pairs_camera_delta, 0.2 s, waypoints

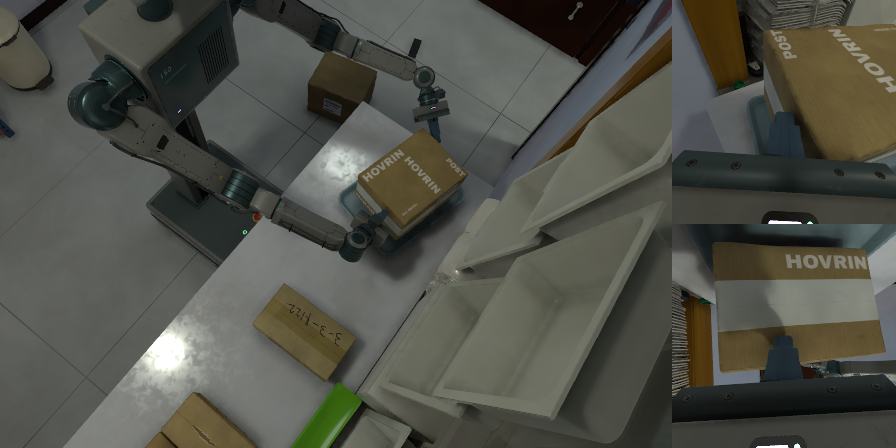R 151 -31 1555, 49 -47 74, -79 -59 15, 0. L 341 -284 1657, 24 95 18, -95 27 -16, 0. Camera 1614, 7 -34 -94

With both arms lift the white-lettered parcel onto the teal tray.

R: position x=+1 y=-1 z=+20 rotation rx=+0.9 ry=+0.7 rz=-0.9 grip=+1 | L: position x=-8 y=+16 z=+14 rotation rx=-1.1 ry=+0.1 rz=+1.1
